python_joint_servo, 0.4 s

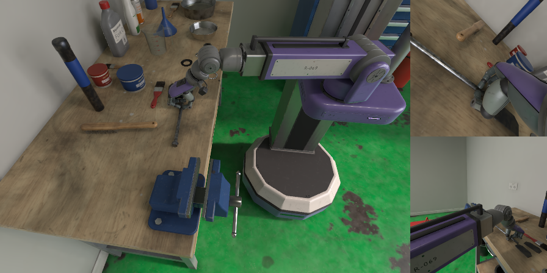R joints 75 96 43 -7 -60 12, 213 -610 876, 1 0 -100, 9 -100 0, 0, tips 18 35 105, 20 54 102, 7 33 80, -8 30 72, -16 30 63. Torso joints 519. Camera 772 -412 1455, -60 -12 -79, -15 99 -4
arm.servo_j([1.303, 1.681, 0.043, -0.117, -1.045, 0.204])
arm.gripper.move(0.000)
arm.move_thumb(0.018, 0.035, 0.105)
arm.move_index(0.020, 0.054, 0.102)
arm.move_middle(0.007, 0.033, 0.080)
arm.move_ring(-0.008, 0.030, 0.072)
arm.move_little(-0.016, 0.030, 0.063)
torso.move(0.519)

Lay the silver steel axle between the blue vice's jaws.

arm.servo_j([1.316, 1.691, 0.042, -0.074, -1.045, 0.194])
arm.move_thumb(0.020, 0.055, 0.089)
arm.move_index(0.024, 0.034, 0.086)
arm.move_middle(0.007, 0.032, 0.073)
arm.move_ring(-0.008, 0.028, 0.066)
arm.move_little(-0.016, 0.030, 0.059)
